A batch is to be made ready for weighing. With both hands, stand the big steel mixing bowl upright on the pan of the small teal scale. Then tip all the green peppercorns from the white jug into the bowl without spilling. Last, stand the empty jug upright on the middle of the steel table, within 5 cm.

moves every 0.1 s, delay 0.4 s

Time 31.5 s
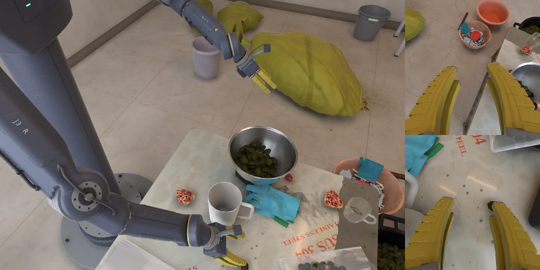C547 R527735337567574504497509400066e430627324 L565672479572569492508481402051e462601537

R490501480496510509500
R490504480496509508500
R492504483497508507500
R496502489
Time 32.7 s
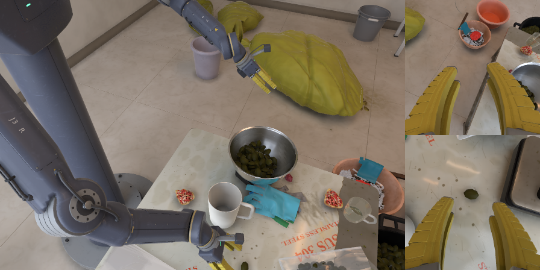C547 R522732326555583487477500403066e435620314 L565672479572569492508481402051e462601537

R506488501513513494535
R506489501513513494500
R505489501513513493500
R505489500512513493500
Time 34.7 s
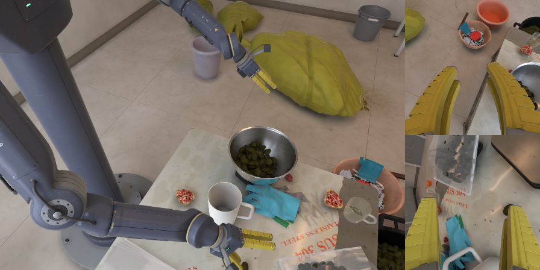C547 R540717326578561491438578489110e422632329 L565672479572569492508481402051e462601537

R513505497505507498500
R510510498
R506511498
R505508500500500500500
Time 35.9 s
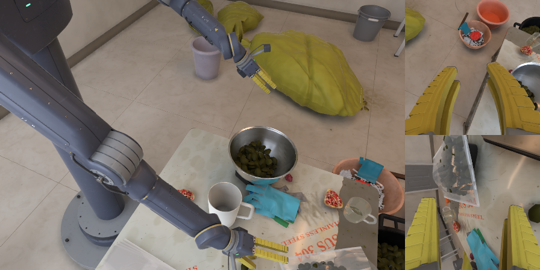C547 R550722324582556486446583515110e449621345 L565672479572569492508481402051e462601537

R501499498
hold
R500500499
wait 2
R497502501
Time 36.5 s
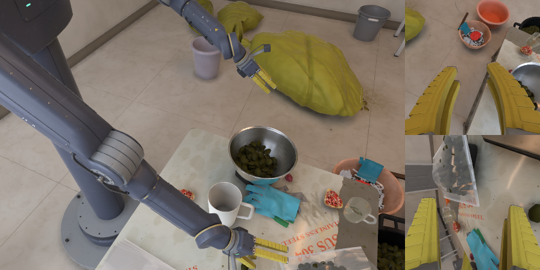C547 R550721324582556486446583515110e449621345 L565672479572569492508481402051e462601537

R494505501e498501500
R492506502
R493506501
R493506502
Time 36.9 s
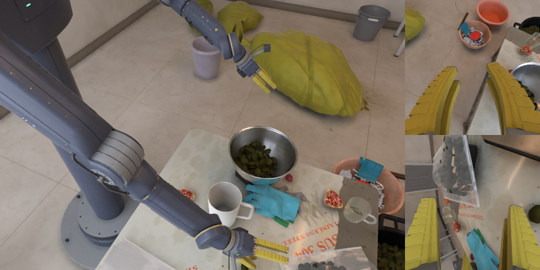C547 R549722324582556486446583515110e448621345 L565672479572569492508481402051e462601537

R494505502
R495504502
R496503501e492506503
R497502500e488509505
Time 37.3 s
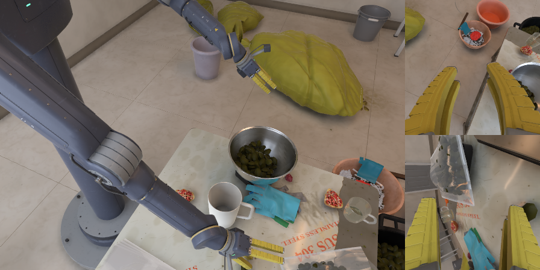C547 R546724324582556486446583515110e447622345 L565672479572569492508481402051e462601537

R496501501
R495501501
R495501502
R494501502
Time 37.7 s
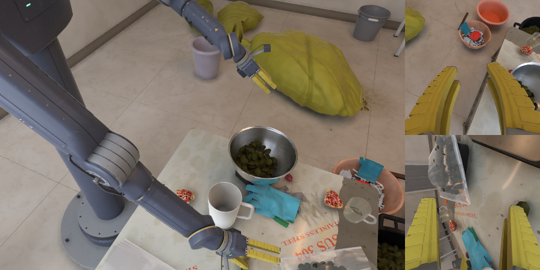C547 R545725325582556486446583515110e444625346 L565672479572569492508481402051e462601537

R493500502
R491500501
R491500502
R490500502
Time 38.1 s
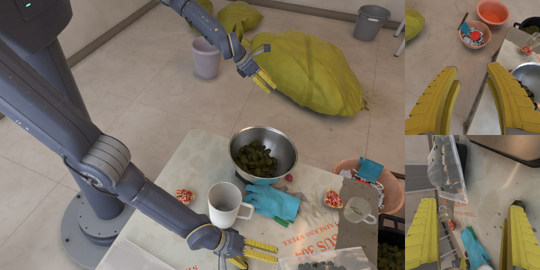C547 R542726325582556486446583515110e438629348 L565672479572569492508481402051e462601537

R490499502
R490500502
R491499502
R494497501
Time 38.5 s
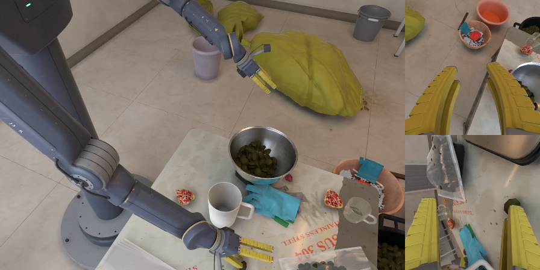C547 R538726326581556486445582515110e429633348 L565672479572569492508481402051e462601537

R496494500
R501489500
R502487500
R502490500
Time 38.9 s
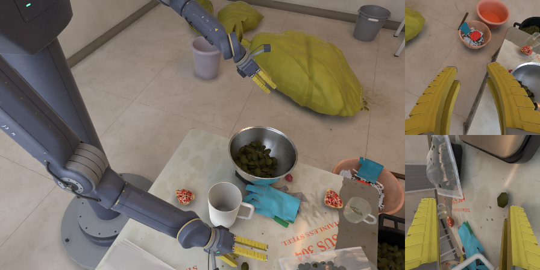C547 R535725327582556486446583515110e422636348 L565672479572569492508481402051e462601537

hold
hold
hold
hold
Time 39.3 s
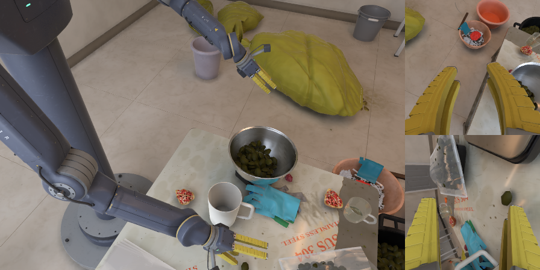C547 R535721327582556486446583515110e418637344 L565672479572569492508481402051e462601537

hold
R500500501
hold
R500500501
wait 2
R490496500498498500500
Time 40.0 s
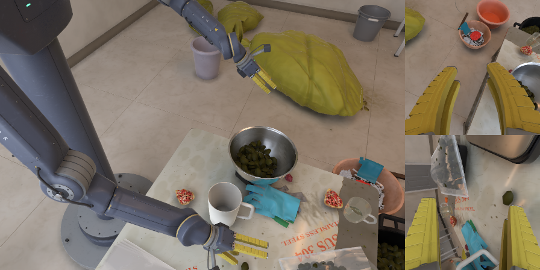C547 R535721327582556486446583515110e417637344 L565672479572569492508481402051e462601537

R480493500495496500500
R475493500491493501500
R479493501489490501500
R480493501487489501500
R479493501486488501500
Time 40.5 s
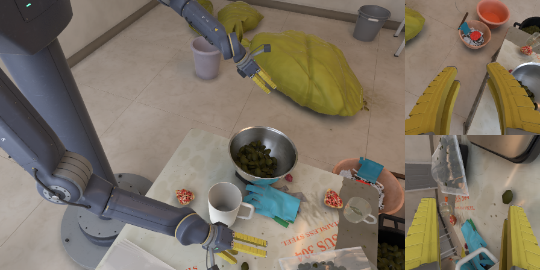C547 R530719327582556487445583509110e411639341 L565672478572569492508481402051e462601537

R479493503486487500500
R479494502486487500500
R479495505486488501500
R480495505486488501500
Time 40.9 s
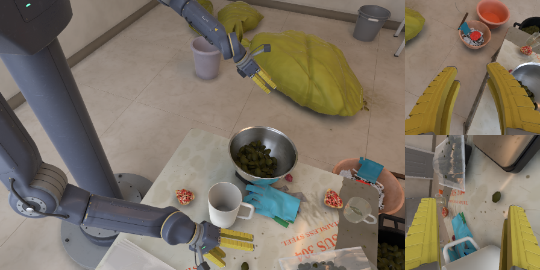C547 R522716328583555489444581483110e399640333 L565672479572569492508481402051e462601537

R479495506485487501500
R479496507485487501500
R480496508486488500500
R480497509486488500500
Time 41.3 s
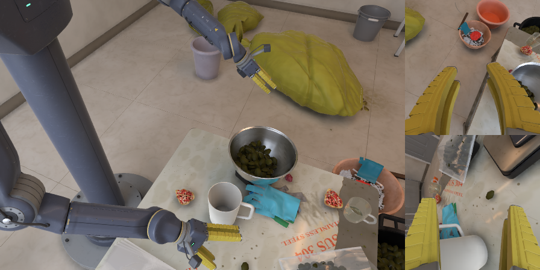C547 R514714330584554492447575461110e390639326 L565672479572569492508481402051e462601537

R480498511486488501500
R481498511485488501500
R483499513486488501500
R484500514486487501500
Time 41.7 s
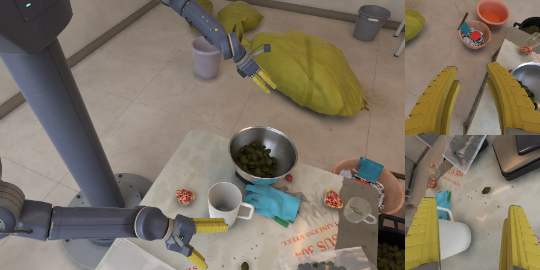C547 R505712333584554496456564437110e382637320 L565672479572569492508481402051e462601537

R485500516486487501500
R486501517485488501500
R488501519486488501500
R490502519486488501500
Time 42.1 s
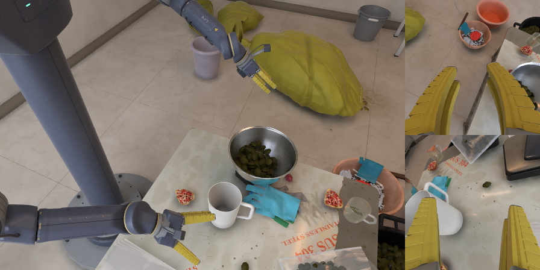C547 R497712339584555500470545416110e378635315 L565672479572569492508481402051e462601537

R491502520486488501500
R493502522486488501500
R495502522486488501500
R496503523486488501500
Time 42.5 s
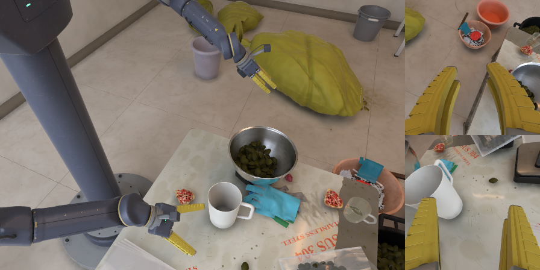C547 R492712346583556502483528406110e378633312 L565672479572569492508481402051e462601537

R497505528488490501500
R499505532492493501500
R499505530496496501500
R499504523
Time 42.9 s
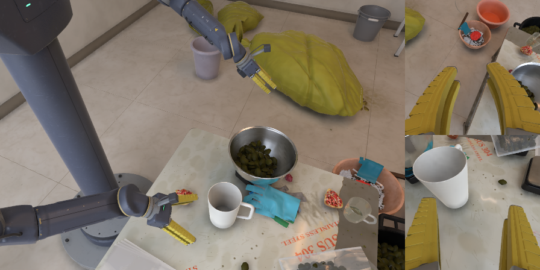C547 R489714356581558505502505400110e382633311 L565672479572569492508481402051e462601537

R500502513
hold
R500500500
hold
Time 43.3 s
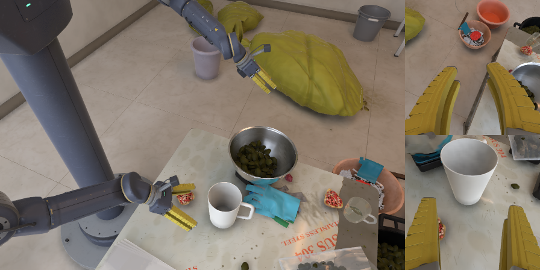C547 R489715367581559505507500400110e385636317 L565672478572569492508481402051e462601537

R502501500
R510504500
R520508501
R532513503
R539516503
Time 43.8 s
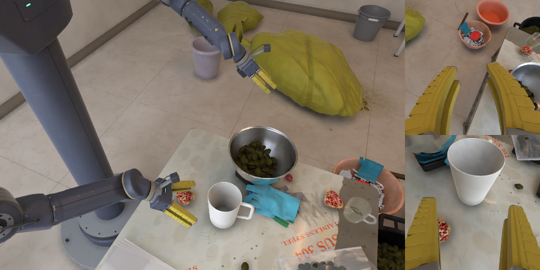C547 R489716368581559505507500400110e385636318 L565672479572569492508481402051e462601537

R538515503
R530513502
R522510502
R517507501
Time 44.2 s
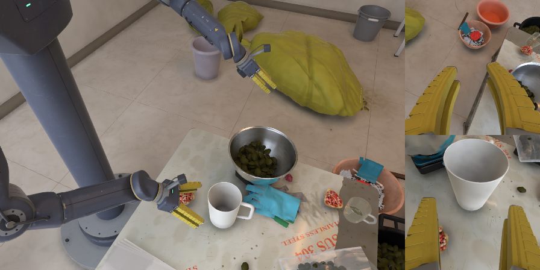C547 R502721369581559505507500400110e396638324 L565672479572569492508481402051e462601537

R512504500
R508503500
R504502500
hold
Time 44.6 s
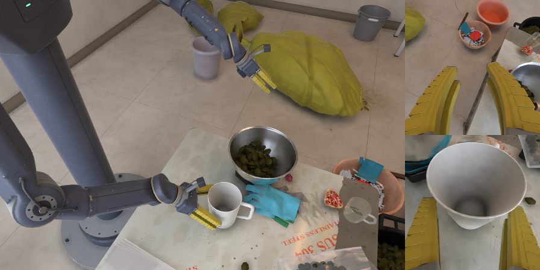C547 R512725370581559505507500400110e405638331 L565672479572569492508481402051e462601537

hold
hold
R500500500500500500460
R500500500500500500460
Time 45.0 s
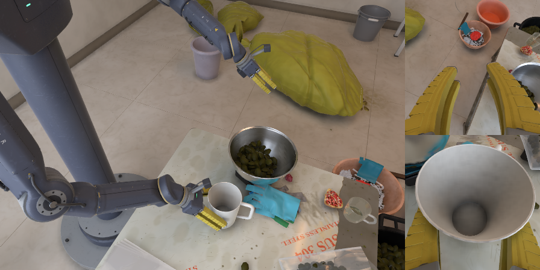C547 R514726370581559505507500400110e408638332 L565672479572569492508481402051e462601537

R500500500500500500460
hold
R500500500500500500490
R500500500500500500490
R500500500500500500490
hold
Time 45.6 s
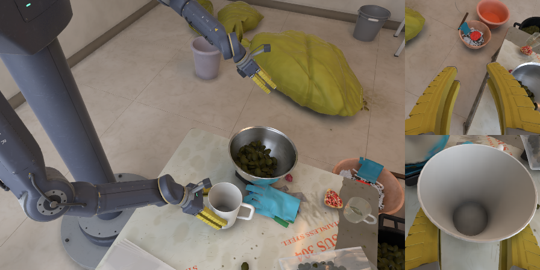C547 R514726370581559505507500400102e408638332 L565672479572569492508481402051e462601537

hold
hold
hold
hold
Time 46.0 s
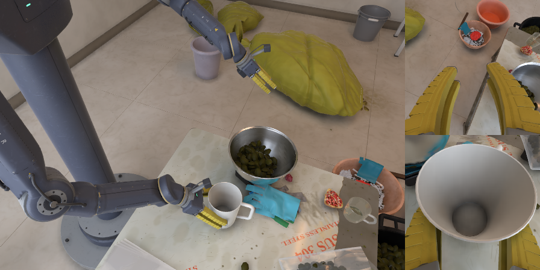C547 R514726370581559505507500400100e408638332 L565672479572569492508481402051e462601537

R501492499
R503484497
R510480491500501500500
R518482484500503500500
R526488477500505500500
R530495472500506500500
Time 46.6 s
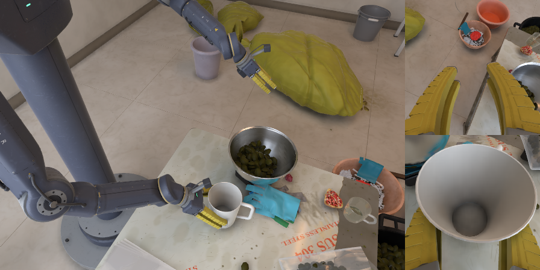C547 R515723369581559505507500400100e407637330 L565672479572569492508481402051e462601537

R529501474500506500500
R525504477500506500500
R519509483
R513513489500502500500
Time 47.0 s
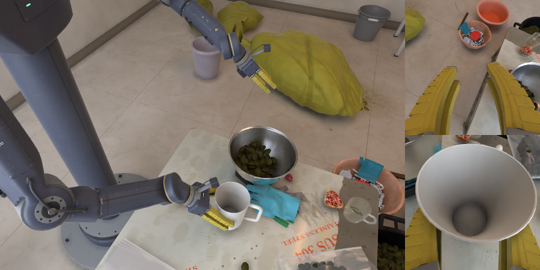C547 R523718362581559501502500400100e414634326 L565672479572569492508481402051e462601537

R507514494
R502513498
R500509499
R500506500
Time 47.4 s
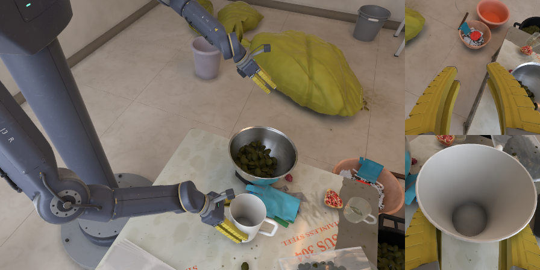C547 R533721353581559496495500400100e421633331 L565672479572569492508481402051e462601537

R500503499
hold
hold
R500500501
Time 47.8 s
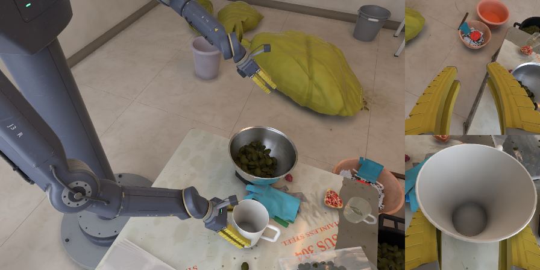C547 R534725352581559496495500400100e424634336 L565672479572569492508481402051e462601537

hold
hold
R500500500500500500510
hold
hold
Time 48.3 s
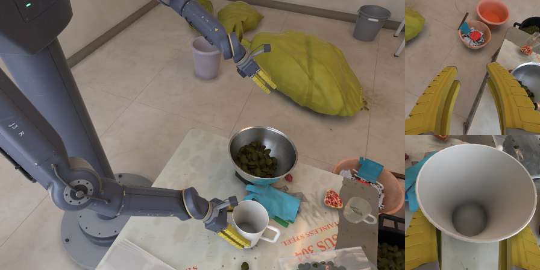C547 R534726352581559496495500400100e424634337 L565672479572569492508481402051e462601537

hold
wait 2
R499500500
R495498500
R490495500
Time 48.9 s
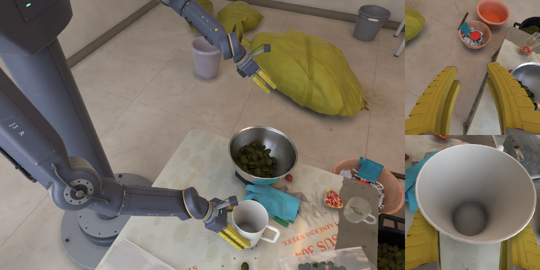C547 R534726352581559496495500400110e424634337 L565672479572569492508481402051e462601537

R482491500
R475487501
R468479502
R465472502
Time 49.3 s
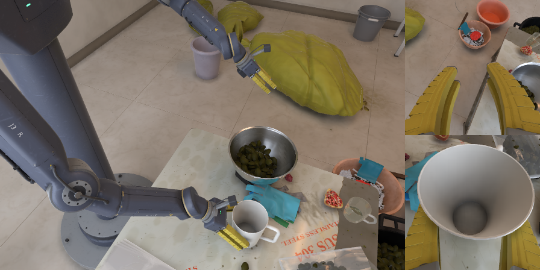C547 R532725352581559496494500400110e421634334 L565672479572569492508481402051e462601537

R467465502
R472461502500500499500
R479462501
R484466501
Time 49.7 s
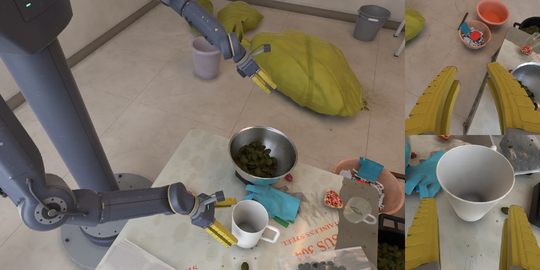C547 R519717353580559496494500400110e408634322 L565672479572569492508480402051e462601537

R490471501
R492479500
R497489499
R499496500
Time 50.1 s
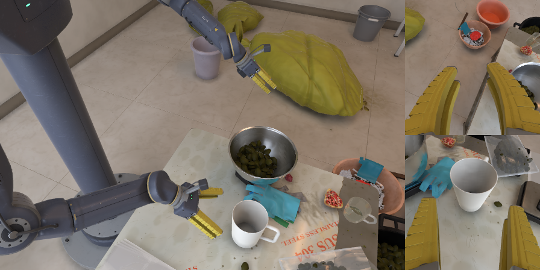C547 R509701354581559496494500400110e397632310 L565672479572569492508481402051e462601537

hold
hold
hold
hold
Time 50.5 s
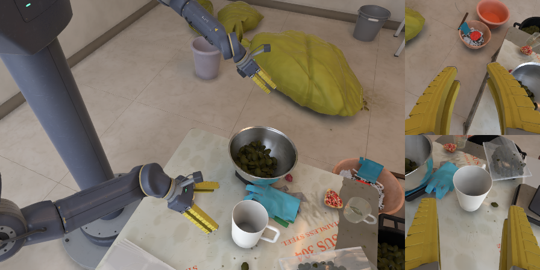C547 R507695354581559496494500400110e395630307 L565672479572569492508481402051e462601537

hold
hold
hold
hold
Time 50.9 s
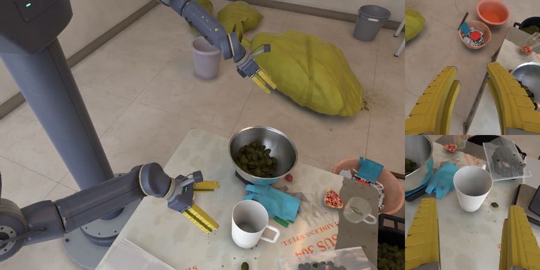C547 R507695354581559496494500400110e395630308 L565672479572569492508481402051e462601537

hold
hold
hold
hold
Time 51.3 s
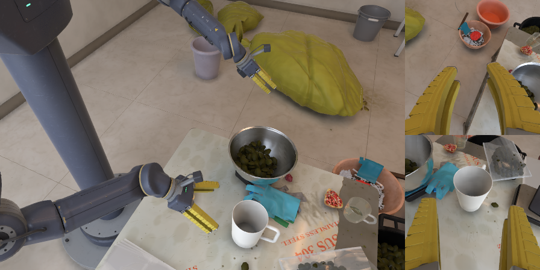C547 R507695354581559496494500400110e395630308 L565672479572569492508481402051e462601537

done
